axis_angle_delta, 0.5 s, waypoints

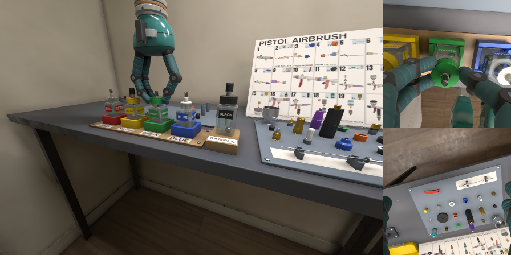R 352 -119 259, 0 0 -100, 0 100 0, 126, tips 0 -75 146, 12 74 147, -12 74 147. L 377 290 86, -1 1 -100, 22 -97 -1, 22, tips 0 20 145, 12 -19 146, -12 -20 146. Base. Head 34 20. Camera 169 53 122, 77 53 -35, 56 -83 0

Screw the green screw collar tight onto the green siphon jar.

right position: 0.0 0.0 0.0
left position: -0.2 0.0 -0.1; rotation: -0.02 0.00 -1.00 63.1; gripper: 0.8; thumb: 0.0 -2.1 -0.9; index: 0.0 1.7 -0.7; middle: 0.0 1.7 -0.6
base: 0.0 0.0 0.0
head: -0.4 0.0
